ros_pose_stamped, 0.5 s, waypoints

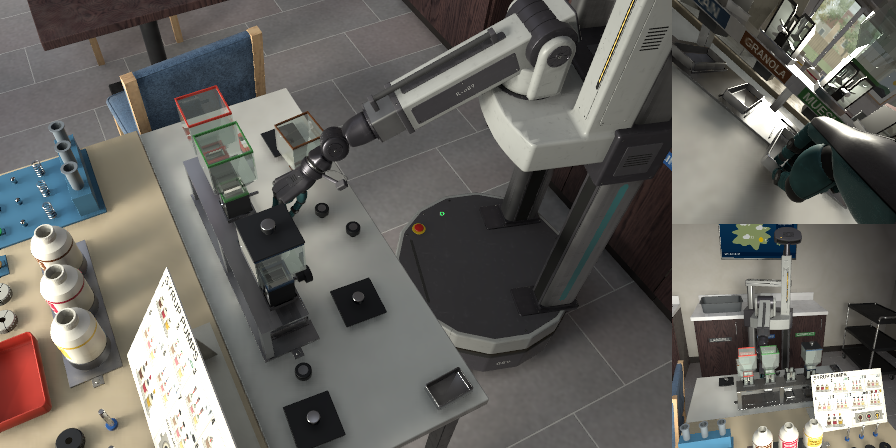R 655 106 44, 16 4 -99, 94 30 17, 0, tips 16 41 121, 24 54 121, 6 52 123, -8 29 64, -17 31 57. Base. Camera 682 1101 1322, -9 -59 -80, -99 16 -1
pose: {position: {x: 0.6555, y: 0.1062, z: 0.0443}, orientation: {x: 0.587, y: 0.806, z: 0.063, w: 0.055}}
gripper: {position: 0.0000}
thumb: {thumb_x: 0.0155, thumb_y: 0.0405, thumb_z: 0.1215}
index: {index_x: 0.0237, index_y: 0.0541, index_z: 0.1210}
middle: {middle_x: 0.0057, middle_y: 0.0523, middle_z: 0.1227}
ring: {ring_x: -0.0075, ring_y: 0.0287, ring_z: 0.0640}
little: {little_x: -0.0168, little_y: 0.0313, little_z: 0.0566}
base: {forward: 0.0000, left: 0.0000, turn_left: 0.000}

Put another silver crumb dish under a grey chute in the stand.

pose: {position: {x: 0.6576, y: 0.1034, z: 0.0316}, orientation: {x: 0.581, y: 0.811, z: 0.052, w: 0.048}}
thumb: {thumb_x: 0.0185, thumb_y: 0.0604, thumb_z: 0.1117}
index: {index_x: 0.0222, index_y: 0.0474, index_z: 0.1188}
middle: {middle_x: 0.0049, middle_y: 0.0403, middle_z: 0.1158}
ring: {ring_x: -0.0079, ring_y: 0.0286, ring_z: 0.0628}
little: {little_x: -0.0159, little_y: 0.0309, little_z: 0.0578}
